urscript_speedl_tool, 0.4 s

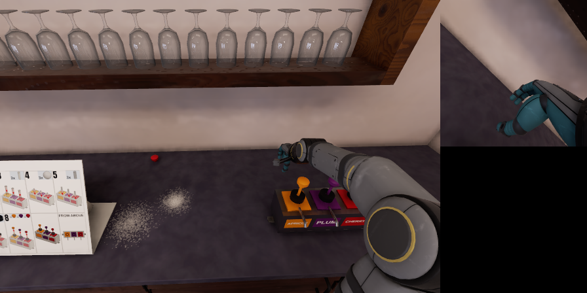R 224 500 528, 0 99 16, 3 -16 99, 48, tips 13 9 105, 18 69 105, 4 70 105. Base. Camera 662, 0 63 78, 100 0 0

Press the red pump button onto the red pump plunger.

speedl(in_tool([0.020, 0.049, 0.083, 0.00, 0.00, -0.03]), a=5)
rq_move(103)
set_thumb([0.000, 0.000, 0.000])
set_index([0.000, 0.000, 0.000])
set_middle([0.000, 0.000, 0.000])
set_base([0.000, 0.000, 0.000])
